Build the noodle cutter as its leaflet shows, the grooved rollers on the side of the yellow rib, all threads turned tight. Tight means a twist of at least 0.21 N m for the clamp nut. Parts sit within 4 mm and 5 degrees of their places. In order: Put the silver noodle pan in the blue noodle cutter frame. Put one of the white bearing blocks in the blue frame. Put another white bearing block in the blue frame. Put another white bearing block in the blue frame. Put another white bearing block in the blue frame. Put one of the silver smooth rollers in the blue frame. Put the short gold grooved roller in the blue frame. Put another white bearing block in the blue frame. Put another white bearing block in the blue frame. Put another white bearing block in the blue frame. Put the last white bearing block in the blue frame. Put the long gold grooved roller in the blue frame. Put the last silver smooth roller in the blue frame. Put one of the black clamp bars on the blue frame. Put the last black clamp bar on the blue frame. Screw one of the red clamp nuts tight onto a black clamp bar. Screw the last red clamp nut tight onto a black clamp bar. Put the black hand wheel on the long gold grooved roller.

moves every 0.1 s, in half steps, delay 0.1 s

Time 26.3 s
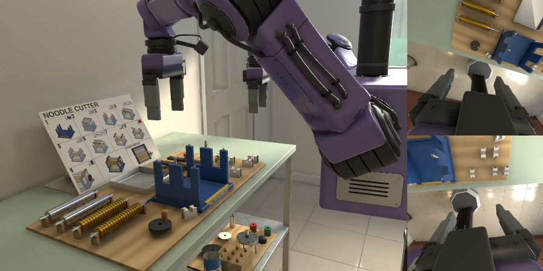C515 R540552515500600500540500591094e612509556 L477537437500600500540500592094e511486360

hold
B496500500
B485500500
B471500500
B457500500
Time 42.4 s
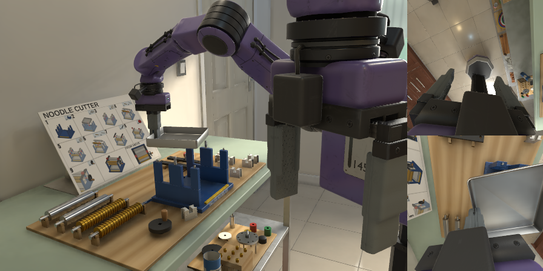C515 R464568501499600499594501466002e511492434 L524537317500600500453500588094e605486296

R558546502501540498500
R527538501
R510526501499508498500
hold
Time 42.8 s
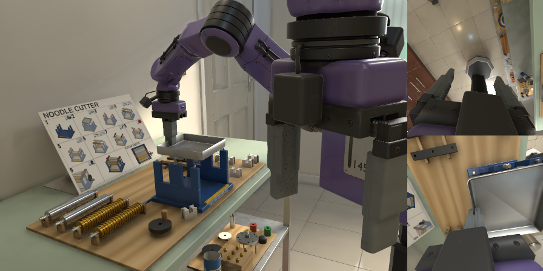C515 R471574501499600500587500450002e511493431 L524537317500600500453500588094e605486296

hold
hold
hold
hold
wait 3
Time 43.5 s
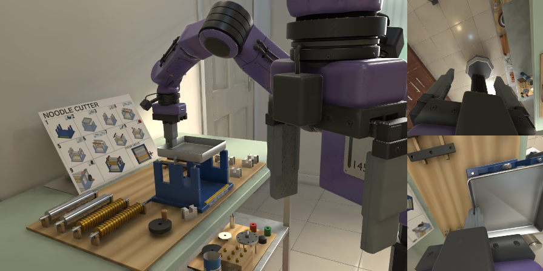C515 R471575501500600499586500450002e510494432 L524537317500600500453500588094e605486296

R499514498501500498500
R497532495503500497500
R497556495e479530494
R499574498e474534497
R501586498e470538504
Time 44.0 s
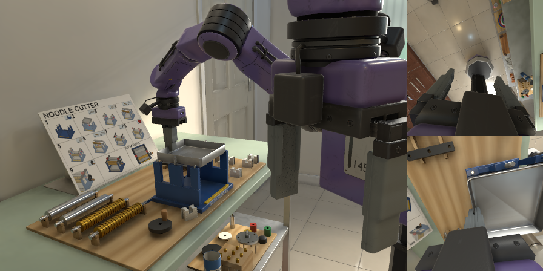C515 R471579501501600500586500450002e509496431 L524537317500600500453500588094e605486296

R502592501e468538510
R502590501e469540512
R502584501
R502568499
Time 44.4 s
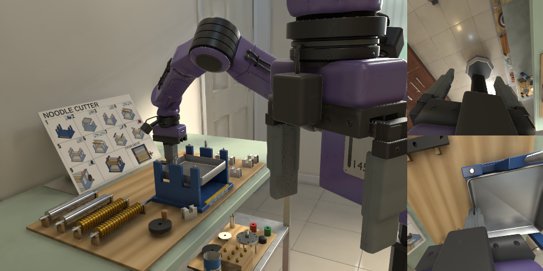C515 R470595500501600501586500450002e503503433 L524537317500600500453500588094e605485296

R502550499
R502536499
R502526499
R500516500
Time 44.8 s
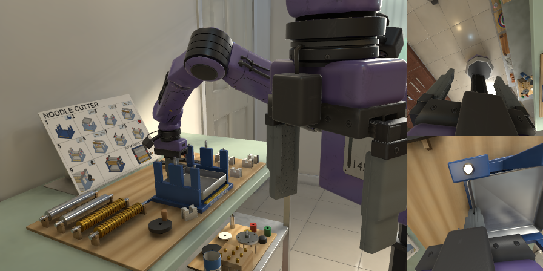C515 R471603500501600501586500450002e501506434 L524537317500600500453500588094e605485296

R500508500
hold
hold
R500502500500500500526
